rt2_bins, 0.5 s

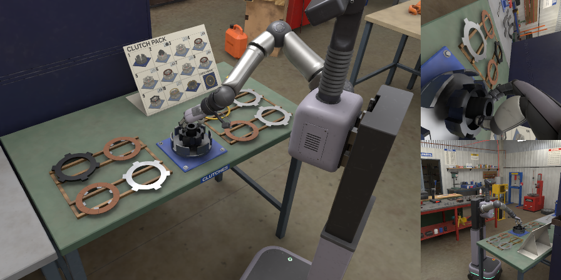R 497 37 104, 33 -30 -90, 69 72 1, 31, tips 13 18 104, 19 61 105, 6 61 105, -8 36 47. Base. Camera -144 945 928, 41 -67 -62, -84 -54 2

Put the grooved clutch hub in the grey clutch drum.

0 128 128 116 128 128 128 206 129 128 127 128 129 128 128 128 128 128 128 128 128 128 128
